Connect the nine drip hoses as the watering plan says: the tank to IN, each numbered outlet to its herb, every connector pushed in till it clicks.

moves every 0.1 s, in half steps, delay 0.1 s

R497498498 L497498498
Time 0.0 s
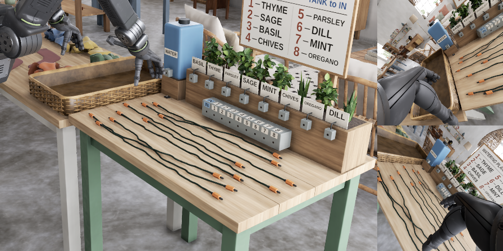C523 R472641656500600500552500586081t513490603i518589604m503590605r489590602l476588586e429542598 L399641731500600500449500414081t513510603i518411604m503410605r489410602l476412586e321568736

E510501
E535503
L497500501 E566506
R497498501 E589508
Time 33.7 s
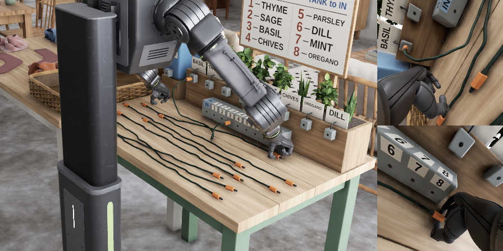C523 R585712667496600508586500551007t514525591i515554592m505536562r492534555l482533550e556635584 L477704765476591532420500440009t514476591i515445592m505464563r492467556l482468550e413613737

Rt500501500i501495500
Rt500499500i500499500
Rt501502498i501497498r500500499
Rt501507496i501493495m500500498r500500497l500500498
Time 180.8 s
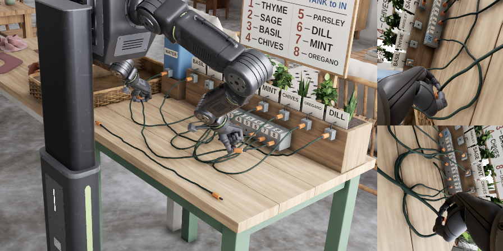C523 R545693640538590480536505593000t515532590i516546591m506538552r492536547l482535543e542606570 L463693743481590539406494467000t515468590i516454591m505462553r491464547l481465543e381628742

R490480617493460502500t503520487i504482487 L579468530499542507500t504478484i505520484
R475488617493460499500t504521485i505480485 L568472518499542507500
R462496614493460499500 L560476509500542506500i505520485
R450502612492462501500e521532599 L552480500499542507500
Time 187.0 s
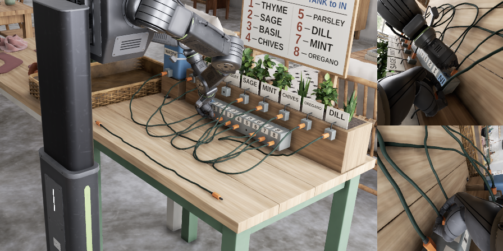C523 R528705734550586512438525574000t516532589i516546591m506538552r492537546l481535543e536618654 L521683758510591540438474574000t516468589i516454591m505462553r491464547l482465543e433619756

R506500502t502515491i503486491m500500502l501499502 L504500501t501485490i502514490m500501502r500500501l500500501
R504500501t500503498i500498498m500500505r500498505 L503502500t500497497i500502497m500500505r500502505l501502504
R504500498t499493501i499507501m500499509r500497506l501498506 L501500498t499507501i499493501m500501508
R501496496t499492501i499509501r500499506l500499503 L500498497t499508501i499491501r500501506l500501503e499492504
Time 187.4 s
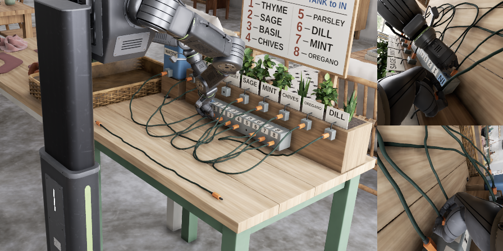C523 R528705734550586512438525574000t516531589i516547590m506537556r492535550l482534545e536618654 L521683757510591540438474574000t516469589i516453590m505462556r491465550l482466545e433619757

R497494495t498492502i498508502r500500504 L495494493t498507502i498491502m500500504
R488486490t499496501i498507501r500500502l500500501 L486486488t499505501i499497500m500500502r500501502l500500501
R480478480t500500501i499505501r500500502 L476478482t500501500r500500501l500500501
R473460464500508500500t500501500i500501500 L458476472501494498500t500499500i500501500r500500501l500500501
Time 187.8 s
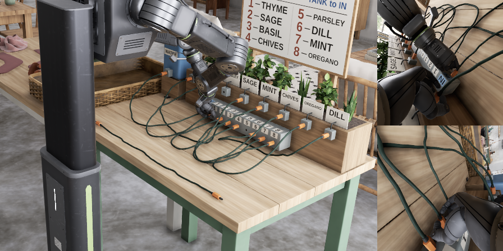C523 R528704733550586512438525574010t514523591i514556592m506536562r492534555l482533548e537618653 L520682757510591540438474574010t514477591i514445592m505463562r491466555l482466548e431618758

R470446449502516501500i500498500l500500501 L437476463501486498500l500500501
R467432430504524501500i500497500l500500501 L416476450500478497500l500500501
R468426413507532501500 L402476446501474496500
R475438396507538501500i500499500 L395482445501468493500
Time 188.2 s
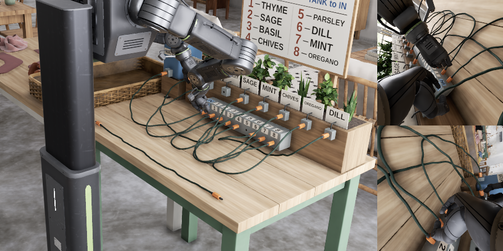C523 R522694723550586509446524581009t514524590i514555592m506537562r492534556l482533549e543617644 L508677750507591541431475568009t514476591i514445592m505463562r491466555l481466549e420617760

R487458382507542501500 L395492448501462493500l501500501
R499482374507544501500l500499501e515520398 L404504459501458493500
R506498369507544501500e508518394 L413514466501456493500
R511506368507544501500 L422520471501456493500l500501501
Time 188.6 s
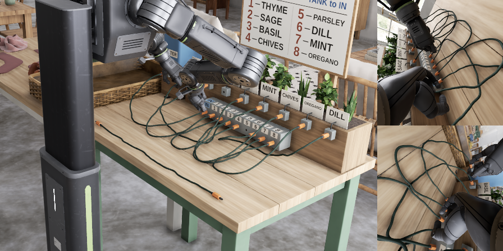C523 R520687702551586500468519593008t514525590i514555592m506537562r492534556l482533550e548620626 L489676742502590543416478549009t514476591i514445592m505463562r491466556l482467550e403617759

R513506367506544500500 L424520472501456493500
R513508367506544500500 L423520474502456491500
R511508366507544501500 L423520474504456493500
R510508367507542501500e484490395 L423522474504456493500
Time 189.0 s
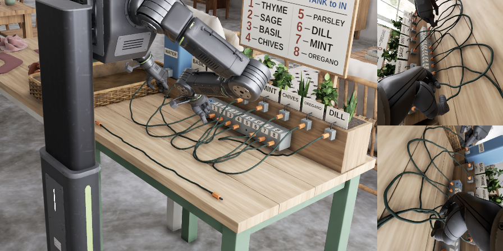C523 R523688679549587491494514599008t514525590i514555592m506537562r492534556l482532550e547622605 L475680737495590543404483524009t514475591i514445592m505463562r491466556l482467551e390618755

R510508367507542501500e483480399 L423522474504456493500
R513506367506544500500e479474404 L423522477502456491500
R513508367506544500500e476468407 L423520477502458491500
R511508366506544500500 L423520477501458493500
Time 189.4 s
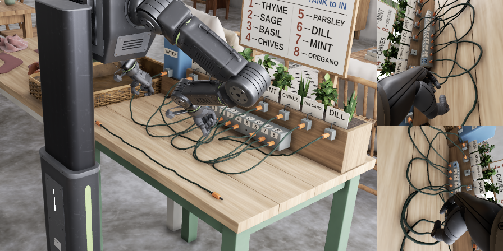C523 R525689655544588482521509597008t514525590i514555592m506537562r492534556l482532550e544619586 L461684733487590542401488496009t514475591i514445592m505463562r491466556l482467551e381619749

R510506367507544501500 L423520474502456494500
R511506368507542501500 L423522474504456493500
R511506368507542501500 L423522474504456493500
R513512370506544500500 L423528477502456491500
